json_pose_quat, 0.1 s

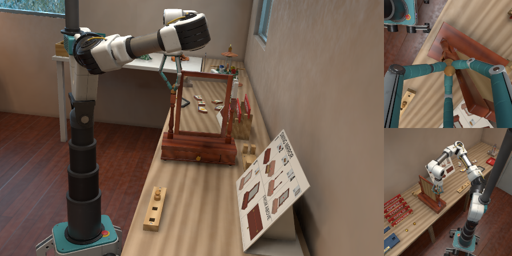R 374 -131 324, 8 -4 -100, 90 -44 8, 11, tips 0 -9 198, 11 7 200, -10 7 199. Base. Camera -259 -1526 784, 43 81 -39, 90 -43 9
{"arm": {"position": [0.374, -0.131, 0.324], "rotation": [0.036, 0.847, 0.530, 0.023], "gripper": 0.011, "thumb": [0.000, -0.009, 0.198], "index": [0.011, 0.007, 0.200], "middle": [-0.010, 0.007, 0.199]}, "base": [0.000, 0.000, 0.000]}

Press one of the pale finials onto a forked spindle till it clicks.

{"arm": {"position": [0.374, -0.131, 0.317], "rotation": [0.036, 0.847, 0.530, 0.024], "gripper": 0.039, "thumb": [0.000, 0.019, 0.186], "index": [-0.026, -0.014, 0.179], "middle": [0.024, -0.014, 0.180]}}
